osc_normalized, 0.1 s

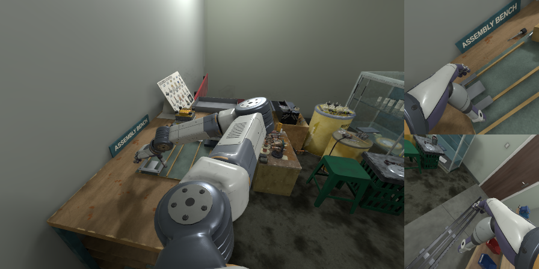R 624 1 275, 0 0 -100, 100 0 0, 96, tips 15 -12 123, 21 106 124, 4 106 125, -13 107 122, -28 104 102. L -93 709 43, 3 18 -98, 88 -47 -6, 96, tips 15 18 120, 21 -112 121, 4 -112 122, -13 -113 119, -28 -110 98. Base. Head 83 31. Camera 61 89 557, 10 85 -52, 99 -12 0

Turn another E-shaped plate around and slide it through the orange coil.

[0.000, 0.000, 0.000, 0.000, 0.000, 0.000, -1.00, 0.000, 0.000, 0.000, 0.000, 0.000, 0.000, 0.000, 0.000, 0.000, 0.000, 0.000, 0.000, 0.000, 0.000, 0.000, -0.013, 0.001, -0.019, -0.014, 0.002, -0.014, -1.00, 0.000, 0.000, 0.000, 0.000, 0.000, 0.000, 0.000, 0.000, 0.000, 0.000, 0.000, 0.000, 0.000, 0.000, 0.000, 0.000, 0.000, 0.000, 0.000, 0.000]
